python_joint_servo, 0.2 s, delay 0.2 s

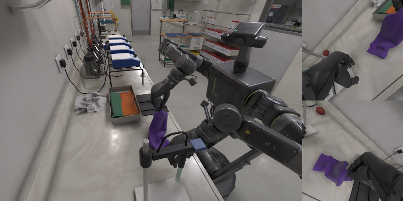R joints 124 11 -92 98 -104 86 -94, 490 57 135, 6 0 -100, 100 4 6, 0, tips 16 37 126, 21 53 126, 3 49 127, -12 47 122, -28 49 109. L joints 110 70 -84 117 80 -75 38, 478 288 82, -2 0 -100, -98 19 2, 39, tips 14 -20 124, 21 -74 125, 4 -74 125, -13 -75 122, -27 -77 110. Torso joints 209. Base. Camera 675 561 547, -23 -79 -57, -96 26 2
right.servo_j([2.157, 0.192, -1.598, 1.711, -1.817, 1.505, -1.646])
right.gripper.move(0.000)
right.move_thumb(0.016, 0.037, 0.126)
right.move_index(0.021, 0.053, 0.126)
right.move_middle(0.003, 0.049, 0.127)
right.move_ring(-0.012, 0.047, 0.122)
right.move_little(-0.028, 0.049, 0.109)
left.servo_j([1.920, 1.230, -1.465, 2.043, 1.404, -1.312, 0.659])
left.gripper.move(0.039)
left.move_thumb(0.014, -0.020, 0.124)
left.move_index(0.021, -0.074, 0.125)
left.move_middle(0.004, -0.074, 0.125)
left.move_ring(-0.013, -0.075, 0.122)
left.move_little(-0.027, -0.077, 0.110)
torso.move(0.209)
base.move(0.000, 0.000, 0.000)

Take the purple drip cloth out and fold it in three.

right.servo_j([2.100, 0.316, -1.640, 1.830, -1.856, 1.469, -1.643])
right.move_thumb(0.016, 0.054, 0.120)
right.move_index(0.020, 0.044, 0.123)
right.move_middle(0.004, 0.043, 0.124)
right.move_ring(-0.012, 0.048, 0.122)
right.move_little(-0.028, 0.050, 0.109)
left.servo_j([1.920, 1.231, -1.465, 2.043, 1.404, -1.312, 0.659])
left.gripper.move(0.040)
left.move_thumb(0.015, -0.020, 0.124)
left.move_middle(0.004, -0.075, 0.125)
